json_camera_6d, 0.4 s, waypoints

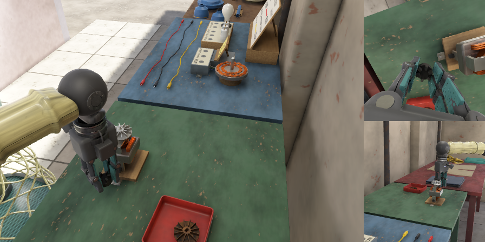R -184 128 674, -1 78 62, 72 -42 55, 31. Camera 1389, 0 -78 -63
{"arm": {"position": [-0.184, 0.128, 0.674], "rotation": [-0.693, -0.454, 0.559, 0.720, -0.425, 0.548], "gripper": 0.031}}

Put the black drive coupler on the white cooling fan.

{"arm": {"position": [-0.174, 0.044, 0.652], "rotation": [-0.985, -0.118, 0.127, 0.173, -0.608, 0.775], "gripper": 0.022}}
